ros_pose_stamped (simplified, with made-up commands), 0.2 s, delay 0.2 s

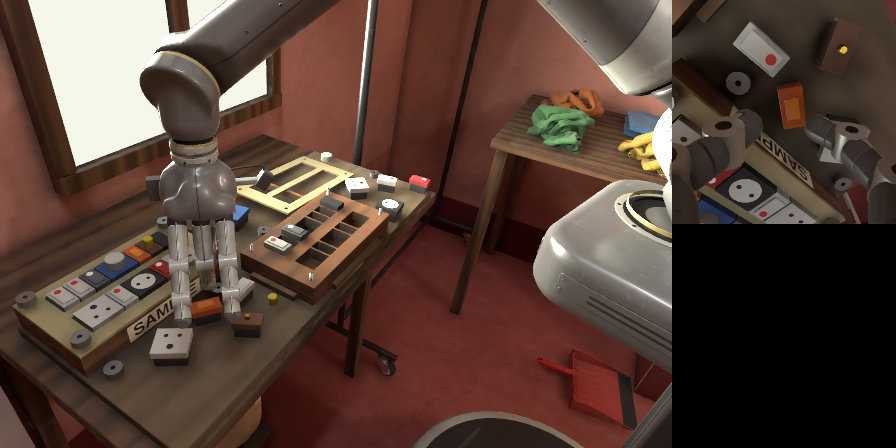R 506 437 113, -8 4 -100, -88 46 8, 32, tips 0 -29 176, 30 125 157, 0 26 178, -30 125 157. Camera 4 662 566, 59 -57 -57, -66 -75 7
pose: {position: {x: 0.5064, y: 0.4374, z: 0.1135}, orientation: {x: 0.519, y: -0.854, z: -0.036, w: 0.023}}
gripper: {position: 0.0316}
thumb: {thumb_x: 0.0000, thumb_y: -0.0287, thumb_z: 0.1759}
index: {index_x: 0.0303, index_y: 0.1250, index_z: 0.1567}
middle: {middle_x: 0.0000, middle_y: 0.0262, middle_z: 0.1781}
ring: {ring_x: -0.0303, ring_y: 0.1250, ring_z: 0.1567}

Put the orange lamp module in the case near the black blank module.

pose: {position: {x: 0.4992, y: 0.4524, z: 0.0995}, orientation: {x: 0.595, y: -0.803, z: -0.035, w: 0.026}}
gripper: {position: 0.0318}
thumb: {thumb_x: 0.0000, thumb_y: -0.0286, thumb_z: 0.1760}
index: {index_x: 0.0303, index_y: 0.1253, index_z: 0.1568}
middle: {middle_x: 0.0000, middle_y: 0.0266, middle_z: 0.1782}
ring: {ring_x: -0.0303, ring_y: 0.1253, ring_z: 0.1568}
